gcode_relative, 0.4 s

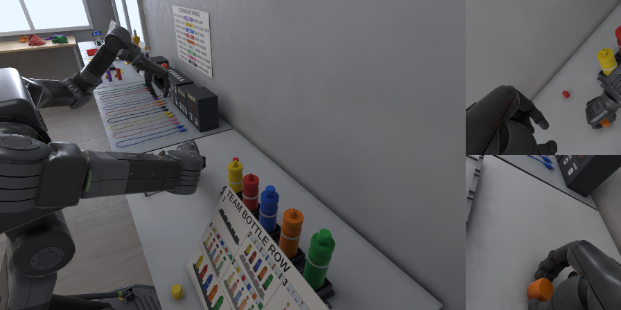R 499 139 20, 0 0 -100, 63 77 0, 26, tips 15 26 125, 24 66 125, 6 66 126, -10 40 66, -21 40 59. L 452 239 371, 0 0 -100, -91 42 0, 8, tips 15 -30 125, 15 -63 126, 6 -43 75, -10 -40 66, -22 -39 59. Base. Camera 82 -684 732, 51 66 -56, 79 -62 -1

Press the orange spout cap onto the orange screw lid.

T1 G91 G1 X0.2 Y-1.7 Z19.5 A0.0 B0.0 C-0.2 S23.5
T1 M100 (thumb) 0.0 -0.9 0.2
T1 M100 (index) 0.0 -4.6 0.1
T1 M100 (middle) 0.0 1.9 0.2
